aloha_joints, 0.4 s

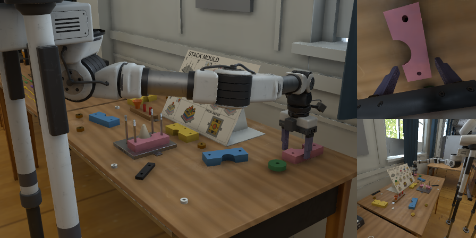R joints 47 87 -98 65 -90 81 -161, 862 -158 31, 1 -1 -100, 0 -100 1, 77. Torso joints 657. Base. Camera -112 -931 564, 53 78 -33, 82 -57 -2
[0.813, 1.511, -1.718, 1.133, -1.571, 1.407, -2.813, 0.70, 0.657, 0.000, 0.000, 0.000]

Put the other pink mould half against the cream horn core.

[0.814, 1.511, -1.718, 1.133, -1.570, 1.407, -2.813, 0.40, 0.657, 0.000, 0.000, 0.000]
